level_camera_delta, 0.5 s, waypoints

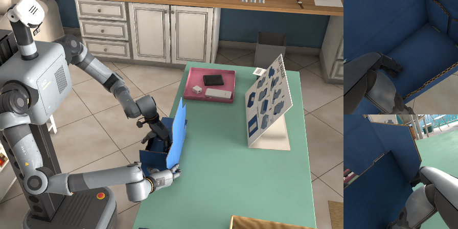R -56 1140 1021, -8 50 86, 100 4 7, 96, tips 18 -11 122, 29 109 122, 6 105 124, -13 41 67. L -97 1170 1188, -34 94 4, -92 -34 19, 89, tips 16 8 123, 28 -99 125, 6 -96 125, -13 -40 63. Base. Camera 1985, -1 64 77, 100 2 0

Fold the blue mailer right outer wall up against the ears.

R505494501508503529499t500500499i499489503m500500500r500500500 L497517502503500507482t500492502i500501500m500501500r500499496 B500500500
